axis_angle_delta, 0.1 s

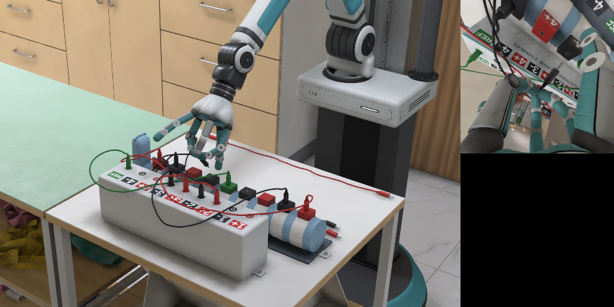R 729 -36 164, 63 1 -78, 25 94 21, 0, tips 0 -8 135, 99 -32 140, 5 6 136, -6 4 136, -99 -33 140. Base. Camera 1972 957 1006, -72 -52 -46, -59 81 1

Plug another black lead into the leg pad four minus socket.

position: -0.1 0.1 -1.5; rotation: 0.27 -0.69 -0.67 0.2; thumb: 0.0 0.6 -0.5; index: 0.0 -0.1 0.0; middle: -0.4 -0.4 -0.4; ring: 0.5 -0.4 -0.4; little: 0.0 0.0 0.0
